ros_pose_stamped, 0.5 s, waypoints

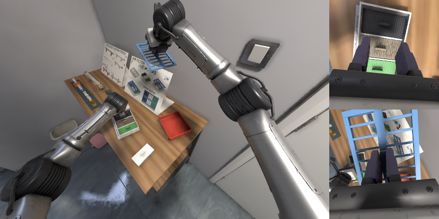R 766 -144 1225, 73 12 -67, 16 -99 1, 11. L 745 91 907, 52 12 -84, 22 -98 0, 46. Base. Camera 237 -24 1388, 66 -21 -72, -30 -95 0
right_pose: {position: {x: 0.7659, y: -0.1443, z: 1.2253}, orientation: {x: -0.912, y: -0.076, z: -0.403, w: 0.031}}
right_gripper: {position: 0.0110}
left_pose: {position: {x: 0.7449, y: 0.0910, z: 0.9072}, orientation: {x: -0.954, y: -0.107, z: -0.278, w: 0.029}}
left_gripper: {position: 0.0464}
base: {forward: 0.0000, left: 0.0000, turn_left: 0.000}

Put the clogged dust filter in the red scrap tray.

right_pose: {position: {x: 0.7658, y: -0.1443, z: 1.2253}, orientation: {x: -0.912, y: -0.076, z: -0.403, w: 0.031}}
right_gripper: {position: 0.0000}
left_pose: {position: {x: 0.7450, y: 0.0906, z: 0.8379}, orientation: {x: -0.954, y: -0.107, z: -0.278, w: 0.029}}
left_gripper: {position: 0.0434}
base: {forward: 0.0000, left: -0.0001, turn_left: 0.000}
